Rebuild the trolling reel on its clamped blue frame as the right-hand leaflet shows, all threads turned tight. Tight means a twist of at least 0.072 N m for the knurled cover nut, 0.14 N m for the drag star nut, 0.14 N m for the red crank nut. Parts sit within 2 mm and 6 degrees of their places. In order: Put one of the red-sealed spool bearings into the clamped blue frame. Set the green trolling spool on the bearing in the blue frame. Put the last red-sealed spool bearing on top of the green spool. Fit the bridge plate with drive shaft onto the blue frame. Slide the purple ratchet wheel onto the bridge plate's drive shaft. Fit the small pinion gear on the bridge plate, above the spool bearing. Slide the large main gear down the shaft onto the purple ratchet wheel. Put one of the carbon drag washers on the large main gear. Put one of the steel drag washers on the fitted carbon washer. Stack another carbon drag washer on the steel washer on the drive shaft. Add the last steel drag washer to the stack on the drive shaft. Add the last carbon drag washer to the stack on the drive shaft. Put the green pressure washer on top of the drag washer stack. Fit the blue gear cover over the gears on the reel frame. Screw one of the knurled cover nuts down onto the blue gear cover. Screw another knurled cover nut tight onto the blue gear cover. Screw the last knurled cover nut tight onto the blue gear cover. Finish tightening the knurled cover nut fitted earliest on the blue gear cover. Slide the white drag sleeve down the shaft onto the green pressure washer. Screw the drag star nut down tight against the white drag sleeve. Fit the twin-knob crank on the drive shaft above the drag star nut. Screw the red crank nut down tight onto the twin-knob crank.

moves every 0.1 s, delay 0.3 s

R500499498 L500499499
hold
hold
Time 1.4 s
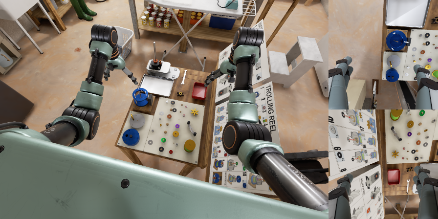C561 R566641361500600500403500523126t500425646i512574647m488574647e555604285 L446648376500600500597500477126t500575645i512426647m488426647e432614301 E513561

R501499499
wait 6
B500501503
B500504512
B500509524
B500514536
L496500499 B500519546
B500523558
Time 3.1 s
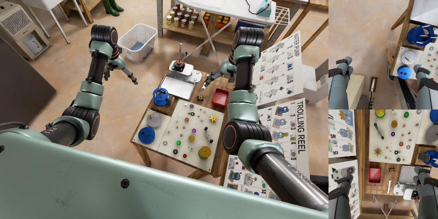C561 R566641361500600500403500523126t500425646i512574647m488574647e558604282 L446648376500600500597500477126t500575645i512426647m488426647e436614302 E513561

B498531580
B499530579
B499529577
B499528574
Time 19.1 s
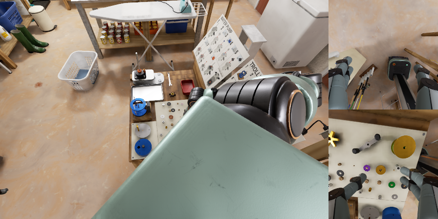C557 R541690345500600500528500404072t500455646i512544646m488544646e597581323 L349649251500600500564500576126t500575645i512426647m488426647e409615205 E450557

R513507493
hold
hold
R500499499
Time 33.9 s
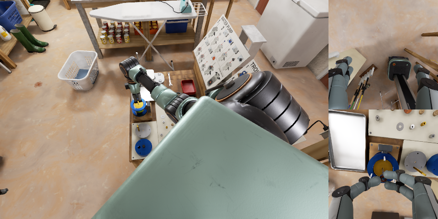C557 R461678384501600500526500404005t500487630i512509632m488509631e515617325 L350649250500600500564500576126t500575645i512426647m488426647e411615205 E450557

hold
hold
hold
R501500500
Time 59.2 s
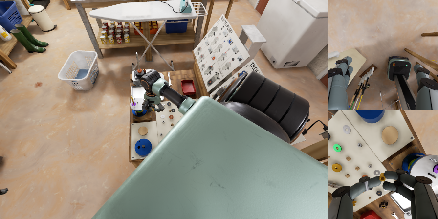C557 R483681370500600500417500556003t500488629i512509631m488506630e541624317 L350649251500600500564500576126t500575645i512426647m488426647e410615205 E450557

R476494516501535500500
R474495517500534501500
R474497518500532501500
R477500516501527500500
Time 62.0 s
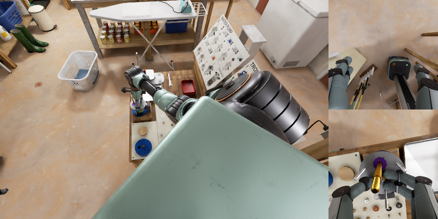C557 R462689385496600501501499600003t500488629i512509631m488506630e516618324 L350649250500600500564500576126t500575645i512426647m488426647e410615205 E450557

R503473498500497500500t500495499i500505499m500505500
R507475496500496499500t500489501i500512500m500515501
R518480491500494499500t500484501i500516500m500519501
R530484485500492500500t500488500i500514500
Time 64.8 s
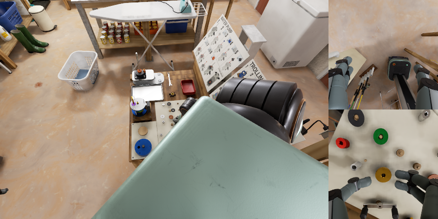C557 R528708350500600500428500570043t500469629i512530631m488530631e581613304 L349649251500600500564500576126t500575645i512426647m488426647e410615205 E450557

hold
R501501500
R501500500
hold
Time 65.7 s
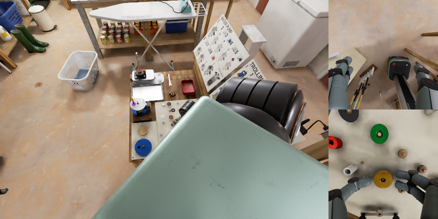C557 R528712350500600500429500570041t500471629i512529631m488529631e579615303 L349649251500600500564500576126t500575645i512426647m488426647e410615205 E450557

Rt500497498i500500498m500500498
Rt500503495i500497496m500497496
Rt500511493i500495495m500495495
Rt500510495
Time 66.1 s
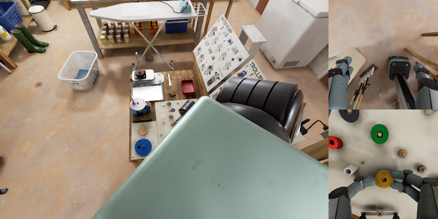C557 R528712351500600500429500570027t500476631i512520632m488520632e579615303 L349649251500600500564500576126t500575645i512426647m488426647e410615205 E450557

Rt500512496i500490497m500491497
Rt500511496
Rm500490497
hold
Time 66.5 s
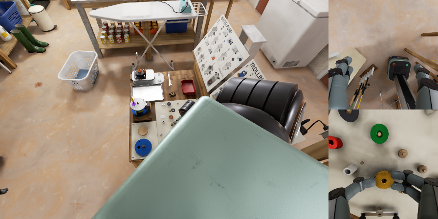C557 R528712350500600500429500570025t500479628i512521629m488521629e579615303 L349649251500600500564500576126t500575645i512426647m488426647e410615205 E450557

R500497499
R500491499
R499482500
R491471504
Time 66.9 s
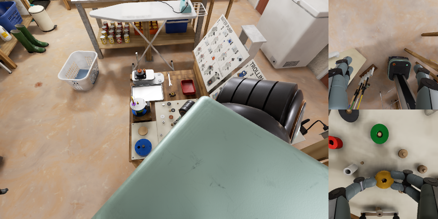C557 R528712350500600500429500570024t500479628i512521630m488520630e580615303 L349649251500600500564500576126t500575645i512426647m488426647e410615205 E450557

R481461508500499500500
R469457513
R460458517500498500500
R453462521500498500500
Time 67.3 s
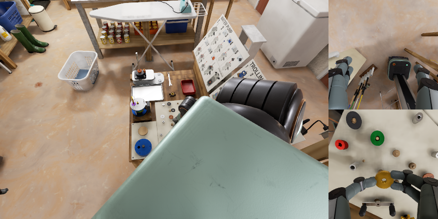C557 R522698353500600501428500569024t500479628i512521630m488520630e582611307 L349649251500600500564500576126t500575645i512426647m488426647e409615205 E450557

R450465522500498500500
R449469522500497500500
R447471523500497500500
R447474523500497499500
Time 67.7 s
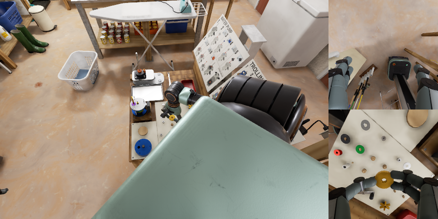C557 R506685361500600500426500568024t500479628i512521630m488520630e570616314 L349649251500600500564500576126t500575645i512426647m488426647e410615205 E450557

R446476524
R445479524500498500500
R445481523500498500500
R446485523501498500500
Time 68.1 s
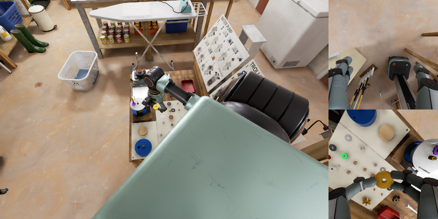C557 R481673372501600500424501565024t500479628i512521630m488520630e543623319 L350649251500600500564500576126t500575645i512426647m488426647e410615205 E450557

R451490521
R464498516501499501500
R479504509
R492505504
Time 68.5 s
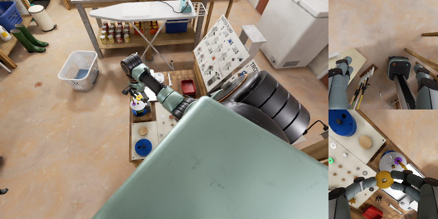C557 R461668381501600500422501563024t500479628i512521630m488520630e517618324 L350649251500600500564500576126t500575645i512426647m488426647e410615205 E450557

R499501501
hold
hold
R501502498501500501500
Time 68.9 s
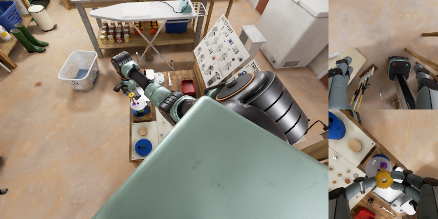C557 R455670384500600500422500562024t500479628i512521630m488520630e510615326 L350649250500600500564500576126t500575645i512426647m488426647e410615204 E450557

R501504498501500502500t500510496i500489495m500490495
R501507498
R501509499500500501500
R501511499
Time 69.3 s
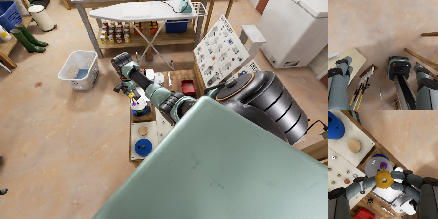C557 R455671383499600501422498562024t500479628i512521630m488520630e511616325 L350649250500600500564500576126t500575645i512426647m488426647e410615205 E450557

R501512500
R501515500
R501518499
R501519499
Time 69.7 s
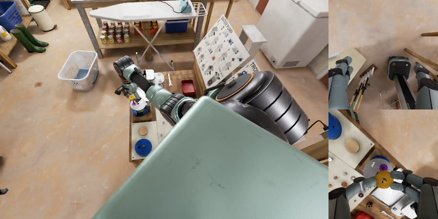C557 R455677383498600501422498562024t500479629i512520630m488520630e511616325 L350649250500600500564500576126t500575645i512426647m488426647e410615205 E450557

R501521500
R501519500
R502517499
R502510499
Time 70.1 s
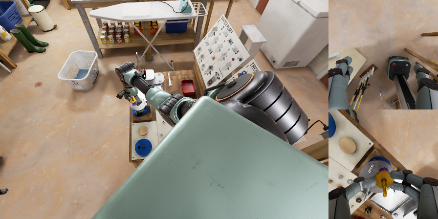C557 R455685383498600501422498562024t500478629i512520630m488520630e510615325 L350649250500600500564500576126t500575645i512426647m488426647e410615205 E450557

hold
hold
hold
hold
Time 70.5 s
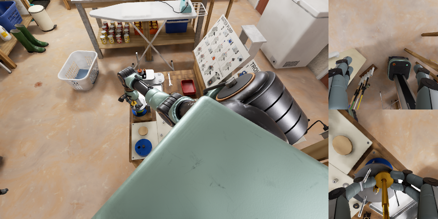C557 R455690384498600501422498562024t500479629i512520630m488520630e509615325 L350649250500600500564500576126t500575645i512426647m488426647e410615205 E450557

R501498499t500508496i500492496m500493497
R501496499t500503499i500497499m500497499
R501485499t500499500i500501500m500501500
R501473499t500498500i500502500m500502500
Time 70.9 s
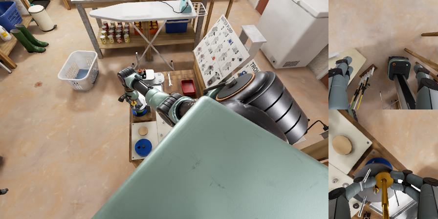C557 R455690383498600501422498562024t500478629i512520630m488520630e509615325 L350649250500600500564500576126t500575645i512426647m488426647e410615205 E450557

R501460499t500497500i500503500m500503500
R501455499t500496500i500504500m500504500
R504463497t500494500i500506500m500507500
R508478493i500505500
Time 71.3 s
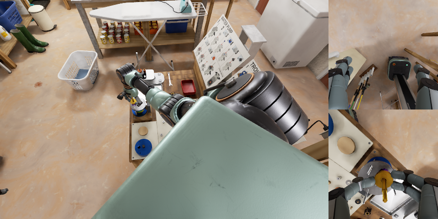C557 R455680383498600501422498562029t500476629i512523630m488522630e511616324 L350649250500600500564500576126t500575645i512426647m488426647e410615204 E450557

R518491483
R528498472
R540506461
R544510457
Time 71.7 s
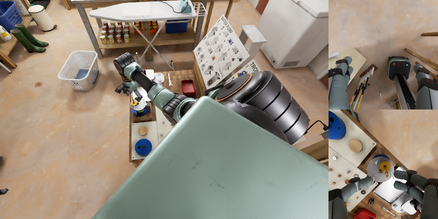C557 R458669380498600501422498562041t500470629i512528631m488528630e516618323 L350649250500600500564500576126t500575645i512426647m488426647e411615205 E450557

R546515455499500499500
R544516457
R544519457
R543520457499500499500
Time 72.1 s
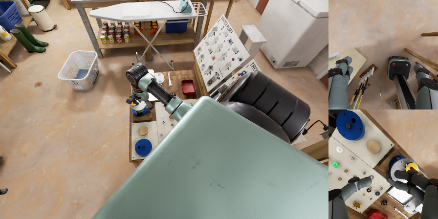C557 R475673364498600501422498562042t500470629i512529631m488529630e537626312 L350649250500600500564500576126t500575645i512426647m488426647e410615205 E450557

R543523457
R543524458
R542526459500499499500
R541529460
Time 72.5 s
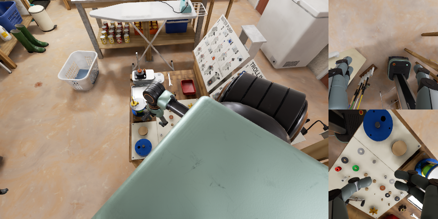C557 R493682345499600501422499562042t500470629i512529631m488529630e559626300 L350649251500600500564500576126t500575645i512426647m488426647e410615205 E450557

R538535462
R533538467
R522534478
R511526489
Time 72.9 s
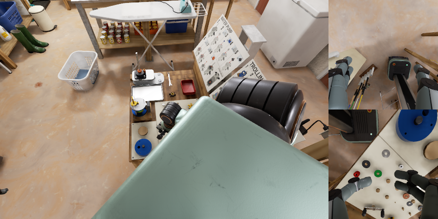C557 R510694329500600501421500562042t500470629i512529631m488529630e575621286 L349649251500600500564500576126t500575645i512426647m488426647e410615205 E450557

R504515496
hold
hold
hold
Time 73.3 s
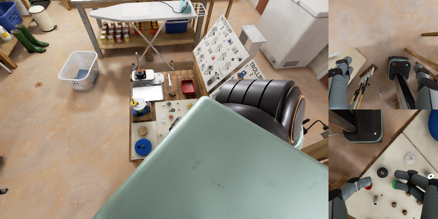C557 R516706323500600500421500562042t500470629i512529631m488529630e576620279 L349649251500600500564500576126t500575645i512426647m488426647e410615205 E450557

R501504499t500503500i500497500m500497500
R501510499499500500500t500505500i500498500m500499500
R501512499t500503500i500498500m500498500
R500510500t500502500
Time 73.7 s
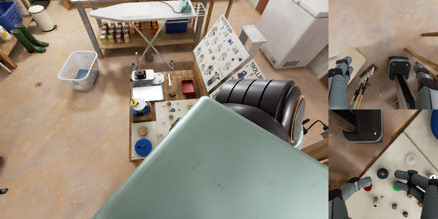C557 R516707323500600500421500562041t500470629i512528631m488529630e576620279 L349649251500600500564500576126t500575645i512426647m488426647e410615205 E450557

R500507500t500502499i500498499m500498499
R500503500t500503499
R501501499t500499500i500500501m500499500
Rt500498501i500501501m500500501
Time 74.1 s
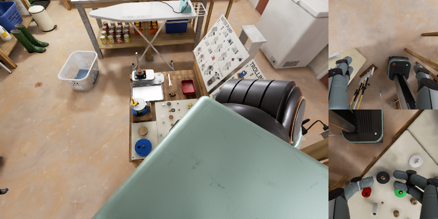C557 R516711323500600499421501562035t500474629i512526630m488527630e574621279 L349649251500600500564500576126t500575645i512426647m488426647e410615205 E450557

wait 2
Rt500508500i500491500m500492500
Rt500512500i500488500m500488500
Rt500511500i500488500m500488500
Rt500508500i500494500m500495500
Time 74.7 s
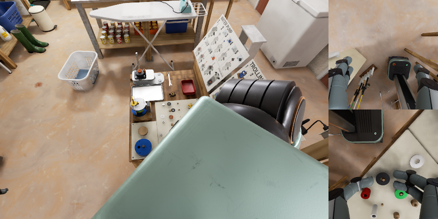C557 R516712323500600500421500562035t500473629i512526631m488526630e573621279 L349649251500600500564500576126t500575645i512426647m488426647e410615205 E450557

Rt500495499i500499499m500500499
Rt500497498i500498498m500499498
Rt500498497m500498498
Rt500502499i500496499m500496499
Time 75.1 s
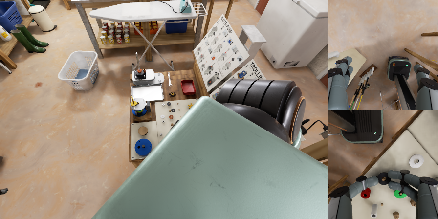C557 R516711323500600500421500562017t500482630i512516631m488517631e574621279 L349649251500600500564500576126t500575645i512426647m488426647e410615205 E450557

hold
Rt500503500
R501496500m500497500
R500490500t500504499
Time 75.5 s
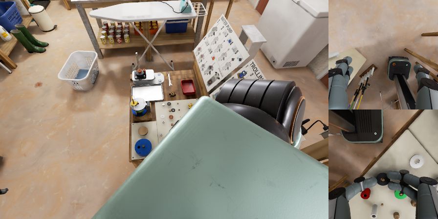C557 R516712323500600500421500562018t500480628i512514630m488515630e573621278 L349649251500600500564500576126t500575645i512426647m488426647e410615205 E450557

R495482505
R488475513m500497499
R478470522
R471468529
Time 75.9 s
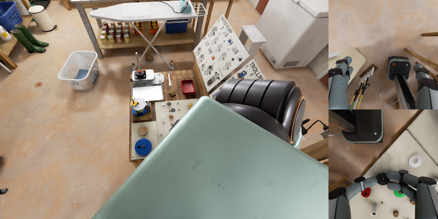C557 R516709323500600499421500562017t500480630i512514630m488515631e575621280 L349649251500600500564500576126t500575645i512426647m488426647e410615205 E450557

R466469534
R464470536
R463471536
R464472536
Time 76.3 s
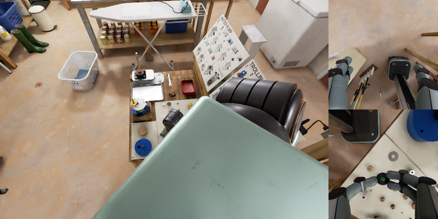C557 R505697334500600500421500562017t500480630i512514630m488515631e567624290 L349649251500600500564500576126t500575645i512426647m488426647e410615205 E450557

R463472536
R463475536
R462475537
R462476537
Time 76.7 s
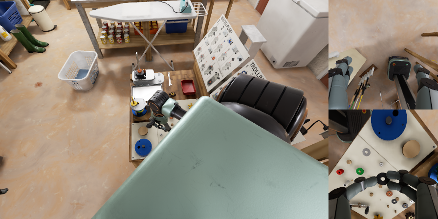C557 R488684351500600499421501562017t500480630i512514630m488515631e551628302 L350649251500600500564500576126t500575645i512426647m488426647e410615205 E450557

R461477538
R461479539
R462482537
R465485535
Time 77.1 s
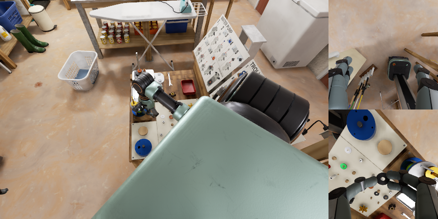C557 R474675365500600499421501562017t500480630i512514630m488515631e531625315 L350649251500600500564500576126t500575645i512426647m488426647e410615205 E450557

R472492527
R481499518
R491503509
hold
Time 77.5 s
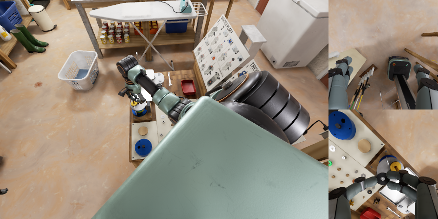C557 R458669380500600499421501562017t500480630i512514630m488515631e513616325 L350649250500600500564500576126t500575645i512426647m488426647e410615205 E450557

R501500499501499501500
hold
hold
R500501499500501498500
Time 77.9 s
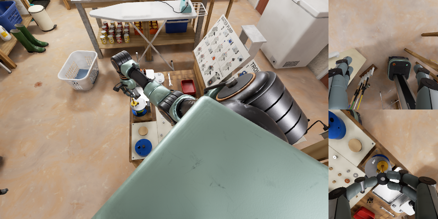C557 R455670384500600499421501562017t500480630i512514630m488515631e510614326 L350649250500600500564500576126t500575645i512426647m488426647e410615204 E450557

R500503498500501496500
R500504498500500496500
R501506499t500504497i500499500
R501509499
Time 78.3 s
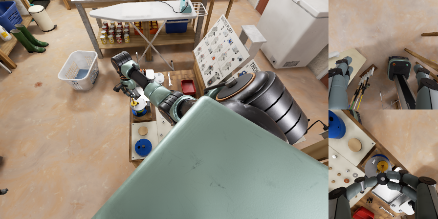C557 R454670384502600500421502562017t500480630i512514630m488515631e508614326 L350649250500600500564500576126t500575645i512426647m488426647e410615205 E450557

R502512499
R502513499
R501515499
R500518499
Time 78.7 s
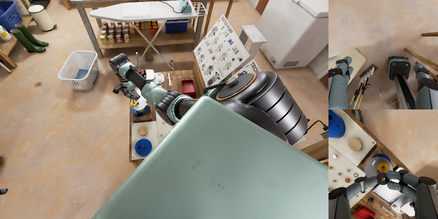C557 R454674384505600500421504561017t500480629i512514631m488515631e507614326 L350649250500600500564500576126t500575645i512426647m488426647e410615205 E450557

R500521499
R501519500
R501516500
R501509500
